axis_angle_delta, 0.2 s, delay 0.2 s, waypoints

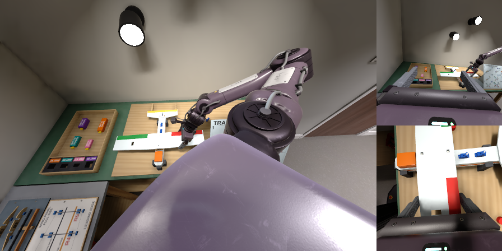R 338 -310 100, 30 25 -92, 64 -77 0, 96. L 449 398 403, 48 -88 -7, -87 -48 10, 110. Base. Head -53 55. Camera 96 -57 728, 34 -46 -82, -80 -60 0

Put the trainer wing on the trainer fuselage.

right position: 0.0 0.0 -0.2; rotation: 0.14 -0.85 0.50 0.4; gripper: 9.5
left position: 0.0 0.0 0.0
base: -0.1 -0.1 0.0
